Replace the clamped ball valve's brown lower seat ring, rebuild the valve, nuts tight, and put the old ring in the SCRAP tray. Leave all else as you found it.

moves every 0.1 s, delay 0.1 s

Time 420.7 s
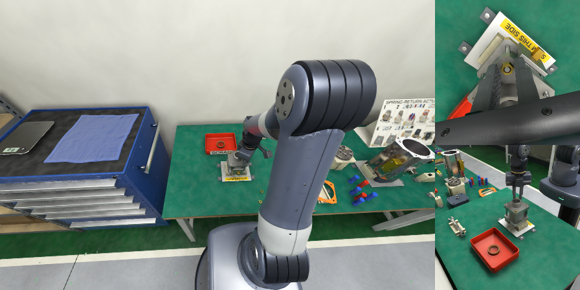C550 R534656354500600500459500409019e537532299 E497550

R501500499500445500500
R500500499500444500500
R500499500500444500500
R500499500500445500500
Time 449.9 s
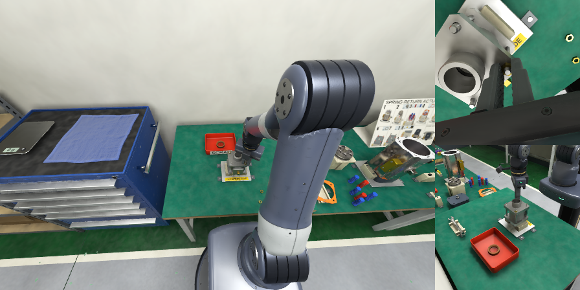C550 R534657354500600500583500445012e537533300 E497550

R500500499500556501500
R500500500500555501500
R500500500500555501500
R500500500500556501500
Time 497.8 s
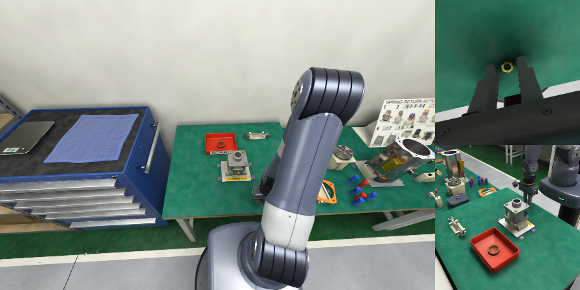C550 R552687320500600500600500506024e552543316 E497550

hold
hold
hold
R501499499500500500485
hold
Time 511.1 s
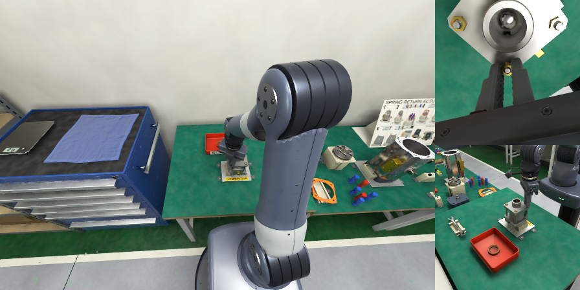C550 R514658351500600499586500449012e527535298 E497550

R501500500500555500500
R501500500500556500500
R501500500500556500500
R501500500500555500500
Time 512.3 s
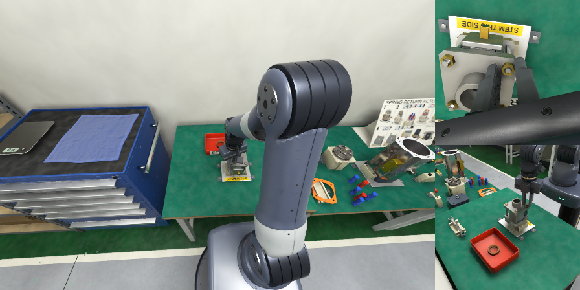C550 R518656353500600500411500455019e531533299 E497550

R500499499500496500500
R500499499500477500500
R500499499500456500500
R501500500500446500500
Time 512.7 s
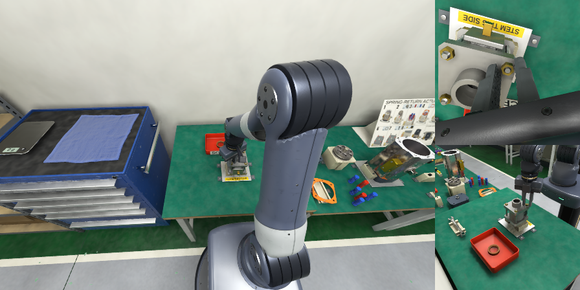C550 R517656353500600500424500435019e531533299 E497550

R501500500500445500500
R501500500500445500500
R500499499500445500500
R500499499500444500500
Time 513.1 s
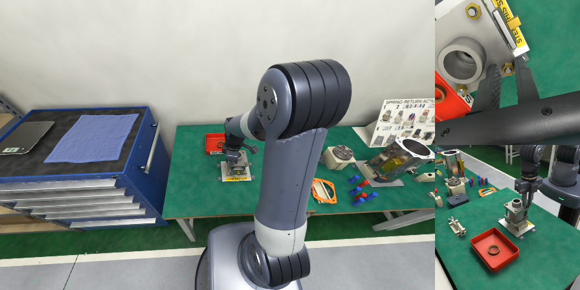C550 R517656353500600500496500400019e531533299 E497550

R501500499500444500500
R501500500500444500500
R501500500500444500500
R500499499500444500500
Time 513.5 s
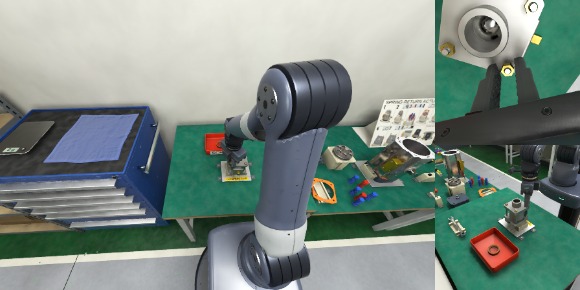C550 R517656353500600500572500430019e531533299 E497550

R500499499500445500500
R500500500500445500500
R501500500500444500500
R501500499500445500500
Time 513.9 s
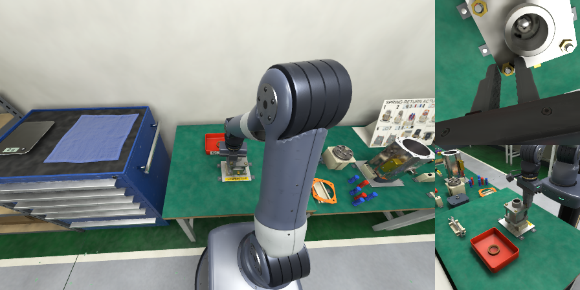C550 R514658352500600500600500506019e527535298 E497550

R501499499500445500500
R501499500500444500500
R501499500500445500500
R500500499500445500500
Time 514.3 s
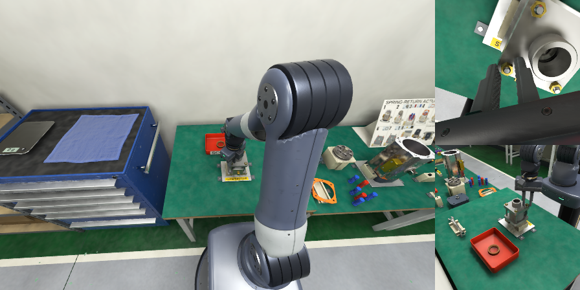C550 R518656353500600500562501578019e531533299 E497550

R500500499500444500500
R501500500500444500500
R501499500501444500500
R500499500501445500500
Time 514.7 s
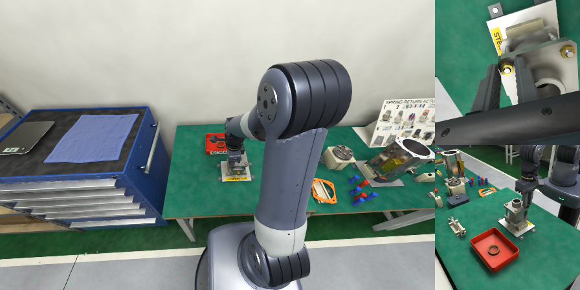C550 R518656353499600499484500599019e531533299 E497550

R500500499500446499500
R501500499500451499500
R501500500500460500500
R501499500500477500500
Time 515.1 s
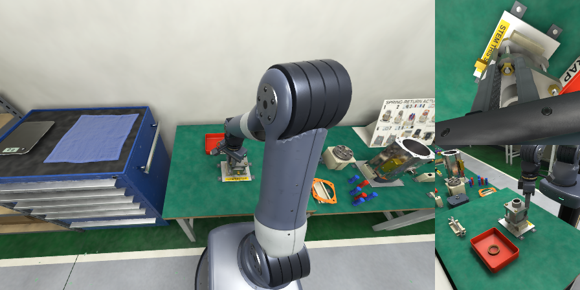C550 R517656353500600500420500561019e531533299 E497550

hold
hold
R500500499500500501490
hold
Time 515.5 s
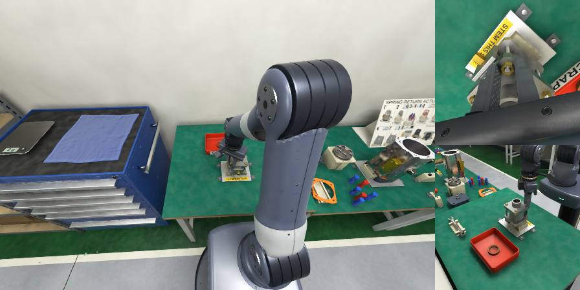C550 R517656353500600500413500549019e531533299 E497550

R501500499500501500500
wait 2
R501499500500500500497
R501499500500500500497
R501499500500500500497
R501499500500500500506
hold
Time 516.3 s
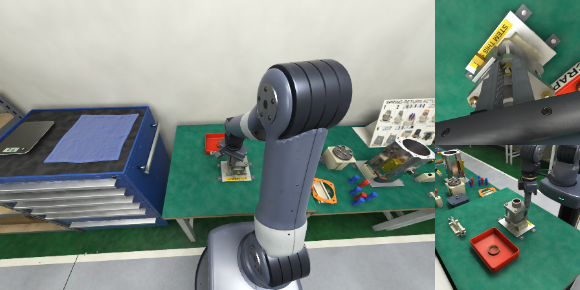C551 R514658351500600500414500550012e527535298 E497550

hold
R501500500500523500500
R501500500500546500500
R501500500500555500500
R501500500500555500500
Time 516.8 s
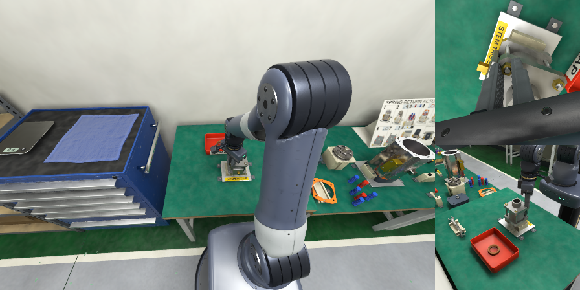C550 R514658352500600500443500582012e527535298 E497550

R501500500500556500500
R501500500500555500500
R501500500500555500500
R501500500500556500500
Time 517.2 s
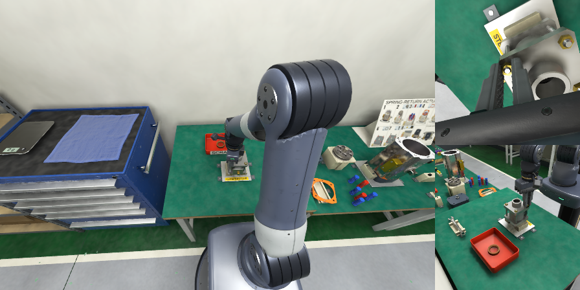C550 R514658351500600500523501597012e527535298 E497550

R501500500500556500500
R501500500500555500500
R501500500500555500500
R501500500500555500500
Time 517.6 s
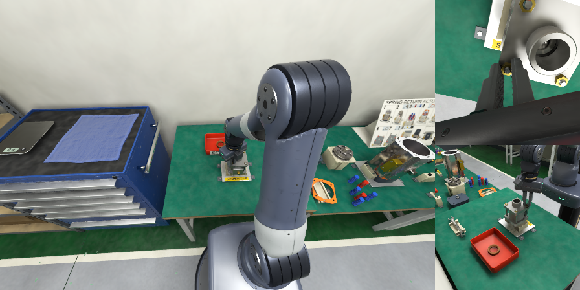C550 R514658351500600499587500548012e527535298 E497550

R501500500500555500500
R501500500500555500500
R501500500501556500500
R501500500501556500500
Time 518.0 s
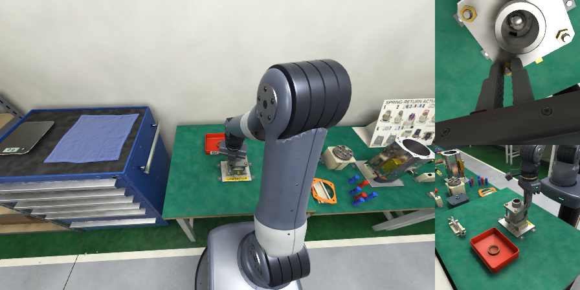C550 R514658351500600499595500468012e527535298 E497550

R501500500500555500500
R501500500500556500500
R501500500500555500500
R501500500500555500500
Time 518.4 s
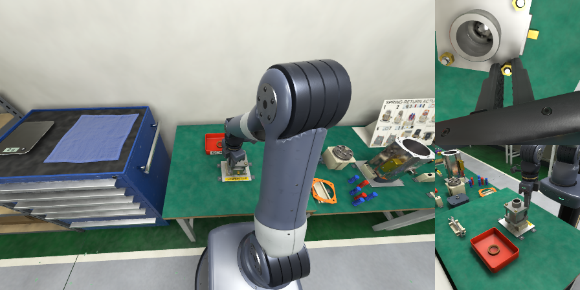C550 R514658351500600500539500408012e527535298 E497550

R501500500500555500500
R501500500501555500500
R501500500501555500500
R501500500500554500500
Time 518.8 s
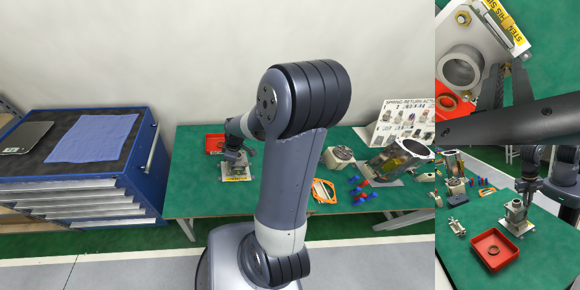C550 R514658351500600500459500409012e527535298 E497550

R501500500500549500500
R501500500500540500510
R501500500500523500507
hold
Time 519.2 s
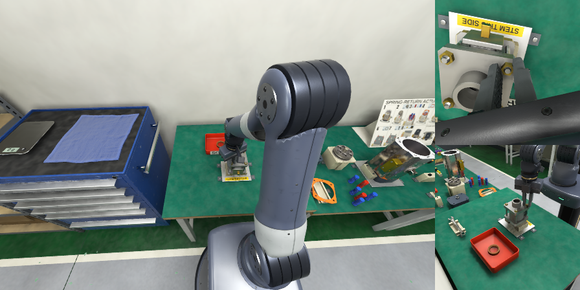C550 R514658352500600499412500453019e527535298 E497550

R500499499501501500500
R500499499501496500500
R501499499500477500500
R501500499500456500500
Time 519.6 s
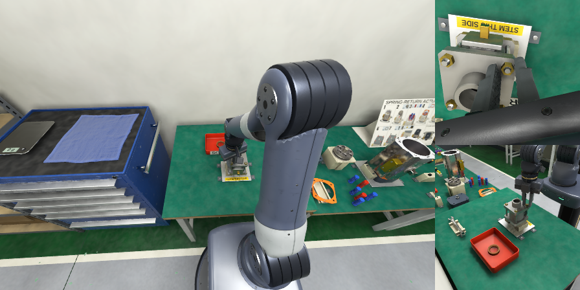C551 R514658352500600500413500450019e527535298 E497550

R500500500500446500500
R500499500500444500500
R501499499500445500500
R501500499500445500500
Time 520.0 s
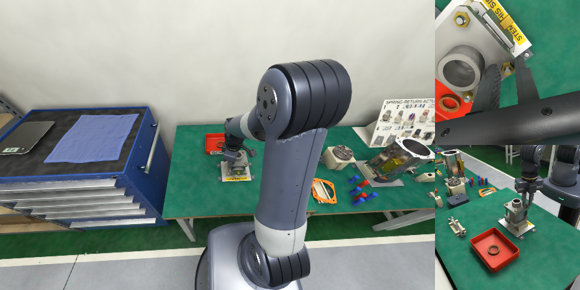C550 R517656353500600500476500403019e531533299 E497550

R501500500500444500500
R500500500500445500500
R500499499500444500500
R501499499500444500500
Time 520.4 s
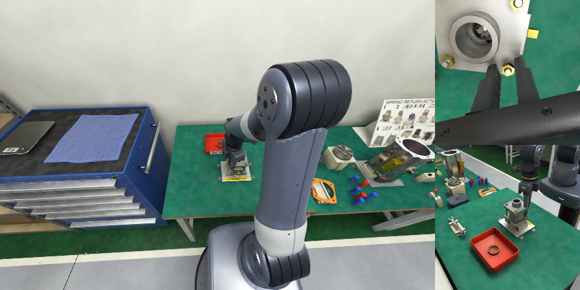C550 R517657353499600500555500417019e531533299 E497550

R501500500500444500500
R501500500500445499500
R500500500500444499500
R500499499500445500500
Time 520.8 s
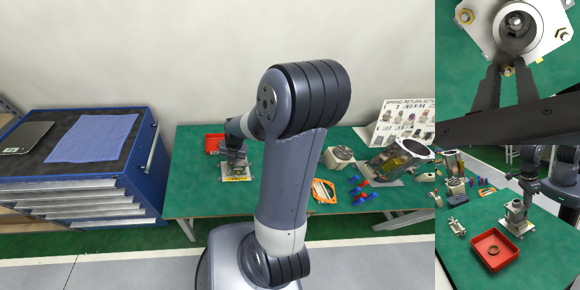C550 R517657353500600500599500486019e531533299 E497550

R501499499500445500500
R501499500500444500500
R500500500500444500500
R500500499500445500500
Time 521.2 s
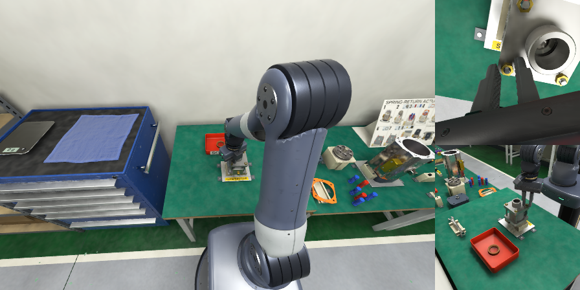C551 R514658352500600500578500563019e527535298 E497550

R501500499500445500500
R501499500500445500500
R501499500500445500500
R500500499500444500500
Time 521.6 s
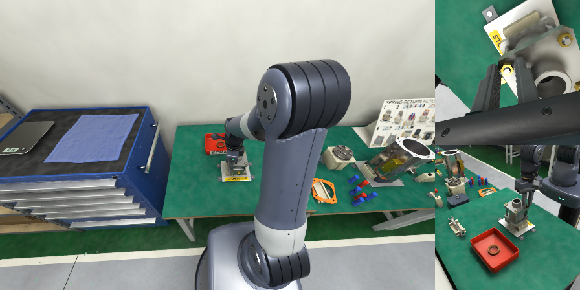C550 R517656353500600500505500600019e531533299 E497550

R500500499500445500500
R501500500500446500500
R501499500500451500500
R501499499500460500500
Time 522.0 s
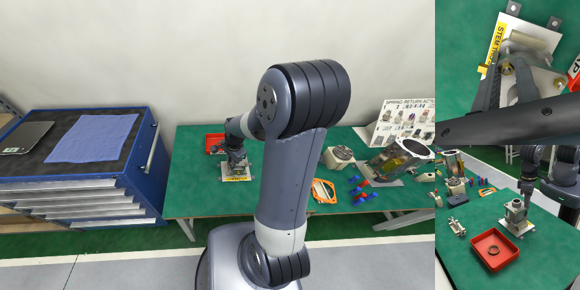C550 R517657353500600499431500572019e531533300 E497550

R500499499501477500500
hold
R501500500500499500500
R501500500500500500490
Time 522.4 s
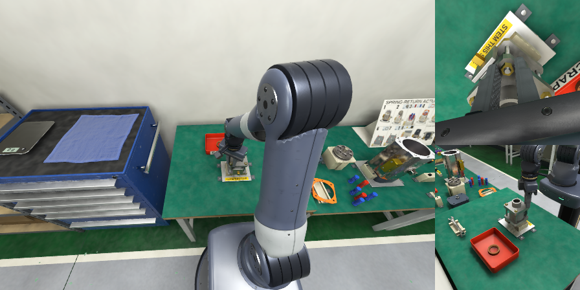C551 R514658351500600500413500550019e527535298 E497550

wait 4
R500499499500500500497
R500499499500500500497
R500499499500500500497
R500499499500500500506
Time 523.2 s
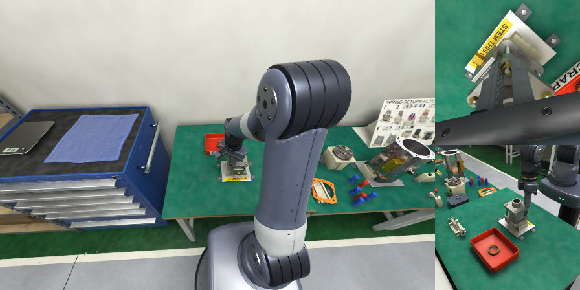C550 R517657353500600500413500549012e531533299 E497550

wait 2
R500500499500523501500
R500500499500546501500
R500500499500555500500
R500500499500556500500
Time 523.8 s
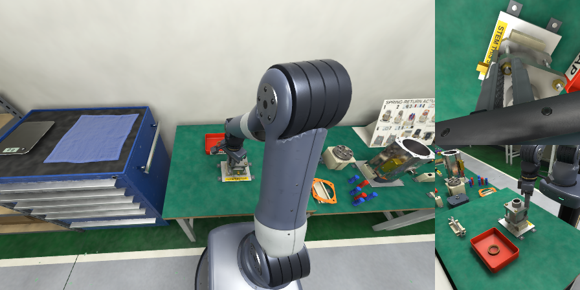C550 R517657353500600500442500582012e531533299 E497550

R500500500500556501500
R500500500500556501500
R500499500500555501500
R500500500500555501500
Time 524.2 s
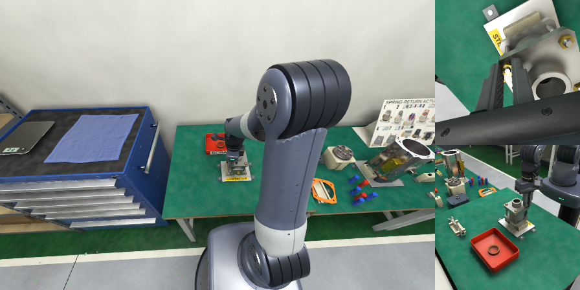C550 R514659351500600500523500597012e527535298 E497550

R500500500500555501500
R500500500500556500500
R500500500500556500500
R500500500500555501500
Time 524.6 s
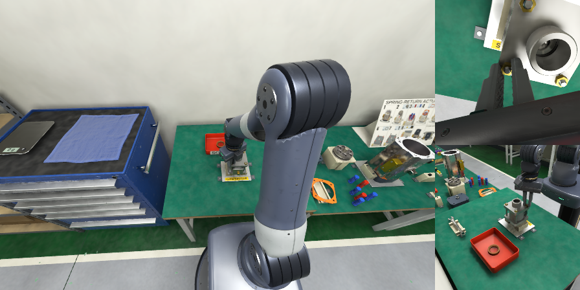C550 R514659351500600500588500548012e527535298 E497550

R500500500500555501500
R501500500500556500500
R501500500500555500500
R501500500501555500500
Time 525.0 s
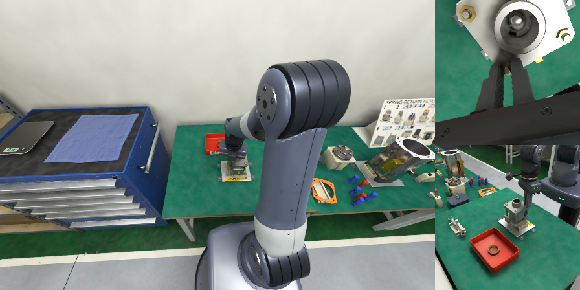C550 R514659351500600499595500468012e527535298 E497550

R501500500501556500500
R501499500500556500500
R501499500500555500500
R501499500500555500500
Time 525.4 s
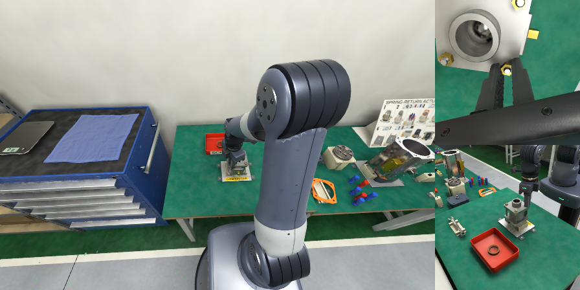C551 R514659351500600500540500408012e527535298 E497550

R501499500500556500500
R501500500500555500500
R501500500501555500500
R501500500501555500500
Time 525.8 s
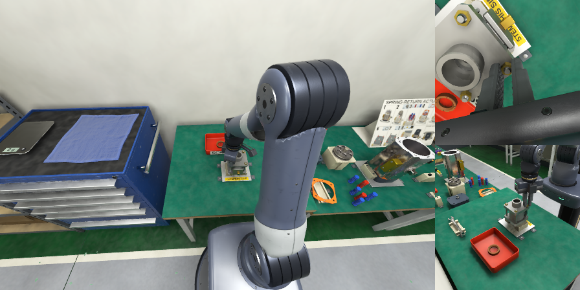C550 R514659351500600499459499409012e527535298 E497550

R501500500500549500500
R501500499500540500510
R501499499500523500507
hold
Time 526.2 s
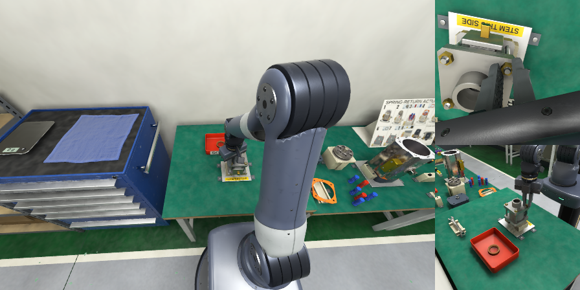C550 R517657353500600500412500453018e531533300 E497550

R501500500500501500500
R501500500500496500500
R500500500500477500500
R500499499500456500500
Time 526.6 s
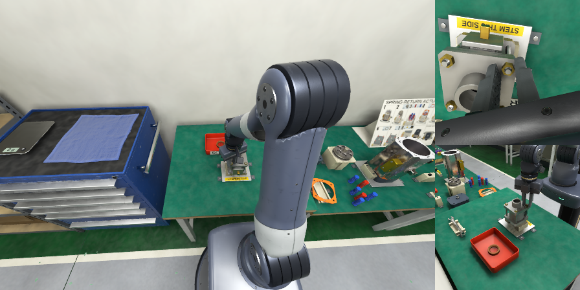C550 R518657353500600500414500449019e531533300 E497550

R500499499500446500500
R501500499500444500500
R501500500500445500500
R501500500500445500500
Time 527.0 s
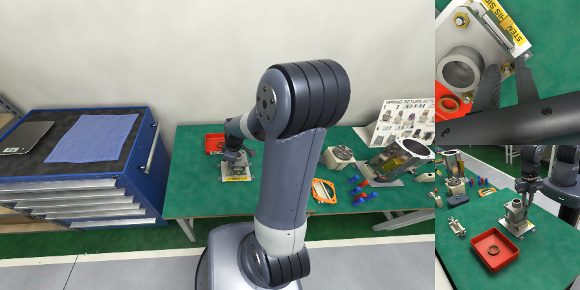C550 R517657353500600500476500403019e531533300 E497550

R500499500500445500500
R500499499500444500500
R501499499500445500500
R501500499500444500500
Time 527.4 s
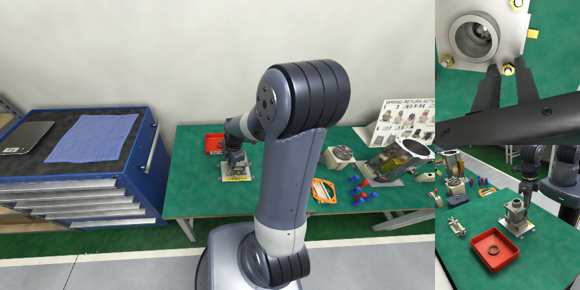C550 R517657353500600500556500417019e531533299 E497550

R501500500500445500500
R500500500500445500500
R500499500500444500500
R501499499500444500500
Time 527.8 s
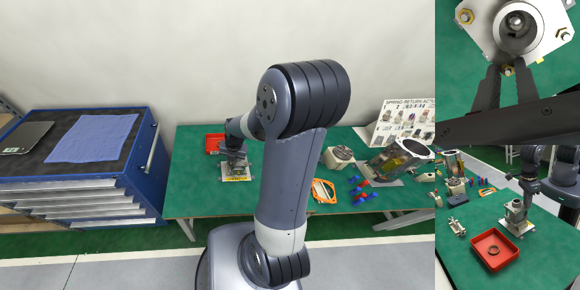C550 R517657353500600500599500485019e531533300 E497550

R501500499500444500500
R501500499500445500500
R500500500500445500500
R500499500500445499500
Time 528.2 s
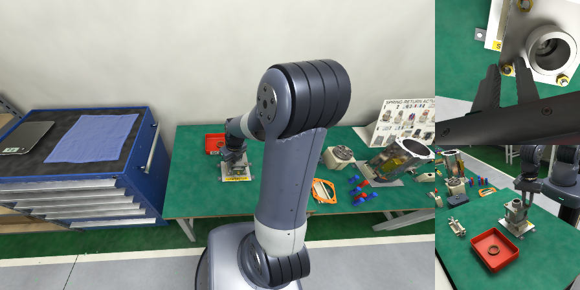C550 R517657353499600500578501563019e531533300 E497550

R501499500500444499500
R501499499500445500500
R501500499500445500500
R500500500500444500500
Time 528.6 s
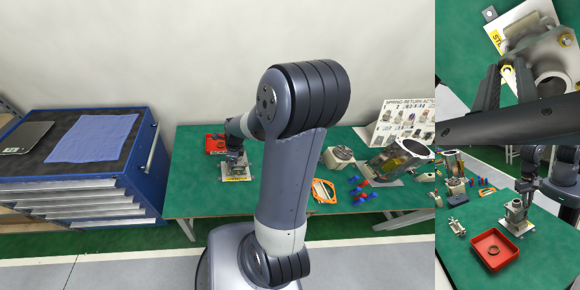C550 R517657353500600500505500600019e531533299 E497550

R500500500500445500500
R501500499500446500500
R501499499500452500500
R501499500500460500500
